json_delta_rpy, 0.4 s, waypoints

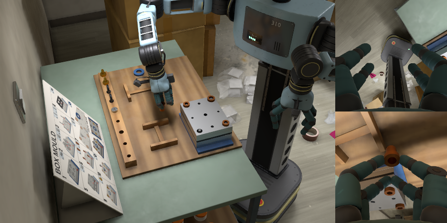R 472 -172 103, -14 15 -98, -75 -67 0, 19, tips 19 -16 131, 19 19 131, -19 6 127, -19 -7 127. L 420 278 247, -1 0 -100, 39 -92 0, 61, tips 19 39 131, 19 -39 131, -19 -38 131, -19 38 131. Base. Camera 1219 568 1037, -52 -51 -68, -68 73 -4

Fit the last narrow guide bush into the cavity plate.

{"right": {"position": {"x": 10.0, "y": 168.9, "z": 52.2}, "rotation": {"roll": -0.1, "pitch": 0.0, "yaw": 2.9}, "grip": 0.03, "thumb": {"thumb_x": 0.0, "thumb_y": 8.1, "thumb_z": -3.0}, "index": {"index_x": 0.0, "index_y": -14.0, "index_z": -5.0}, "middle": {"middle_x": 0.0, "middle_y": -3.3, "middle_z": -1.7}, "ring": {"ring_x": 0.0, "ring_y": 2.4, "ring_z": -1.1}}, "left": {"position": {"x": 0.0, "y": 0.9, "z": -0.3}, "ring": {"ring_x": 0.0, "ring_y": 0.1, "ring_z": 0.0}}, "base": {"forward": 0.1, "left": 0.0, "turn_left": 0.0}}
